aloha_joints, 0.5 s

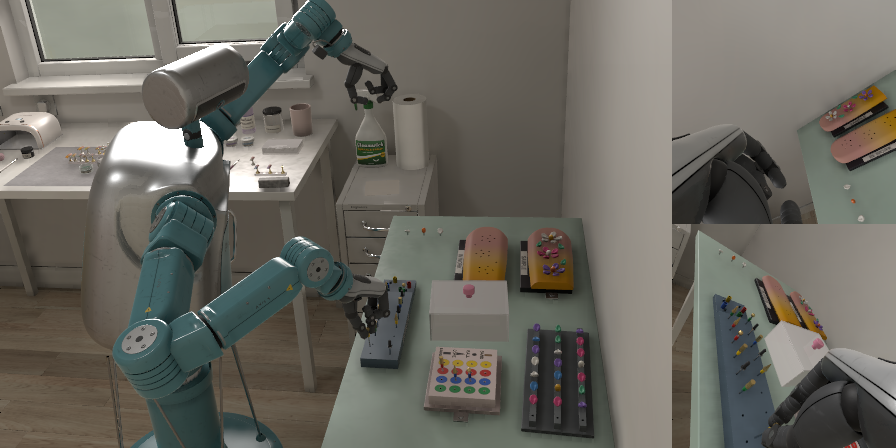R joints -27 74 55 131 87 -65 1, 436 -366 75, 5 2 -100, 88 46 6, 0, tips 15 36 125, 17 51 126, 6 43 70. L joints 142 25 -78 95 89 -101 70, 521 83 337, 0 0 -100, -100 -1 0, 8, tips 18 -31 106, 18 -63 108, 6 -43 74. Torso joints 150. Base. Camera 342 -1530 879, 4 89 -45, 99 -9 -9
[2.473, 0.438, -1.365, 1.654, 1.561, -1.769, 1.219, 0.08, 0.018, -0.031, 0.106, 0.018, -0.063, 0.108, 0.006, -0.043, 0.074, -0.465, 1.288, 0.957, 2.293, 1.518, -1.140, 0.021, 0.00, 0.015, 0.036, 0.125, 0.017, 0.051, 0.126, 0.006, 0.043, 0.070, 0.150, 0.000, 0.000, 0.000]

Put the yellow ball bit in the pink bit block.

[2.474, 0.439, -1.365, 1.654, 1.561, -1.769, 1.219, 0.08, 0.018, -0.031, 0.106, 0.018, -0.063, 0.108, 0.006, -0.043, 0.074, -0.420, 1.556, 0.898, 1.958, 1.705, -1.051, -0.112, 0.00, 0.015, 0.042, 0.123, 0.017, 0.051, 0.125, 0.006, 0.043, 0.070, 0.150, 0.000, 0.000, 0.000]
